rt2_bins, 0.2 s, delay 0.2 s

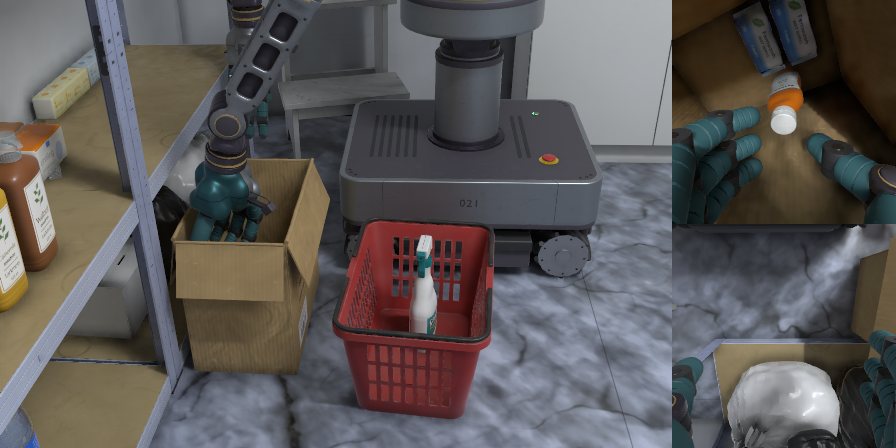R 550 46 365, 0 0 -100, 0 100 0, 202, tips 0 -119 232, 37 116 235, 0 116 235, -37 116 235. L 553 535 238, 21 -13 -97, 37 93 -4, 57, tips 0 44 232, 37 -41 235, 0 -41 235, -37 -41 234. Camera 106 1932 1135, 11 -86 -50, -99 -11 -4

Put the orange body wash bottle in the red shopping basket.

0 128 128 128 128 128 128 0 128 128 128 128 128 128 128 128 128 128 128 128 128 127 113 128 128 128 184 128 128 128 128 128 128 128 128 128 128 128 128
